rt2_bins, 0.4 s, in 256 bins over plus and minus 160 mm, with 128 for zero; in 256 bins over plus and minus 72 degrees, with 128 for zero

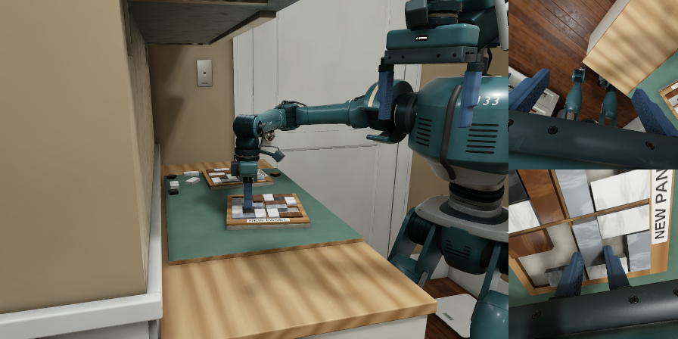R 417 -397 52, 0 0 -100, 60 80 0, 28. L 480 96 335, 0 0 -100, 0 -100 0, 110. Base. Camera 1024 361 398, -62 -74 -25, -77 64 -1

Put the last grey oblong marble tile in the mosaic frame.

0 126 128 123 128 128 128 204 128 128 128 128 128 128 0 128 128 128
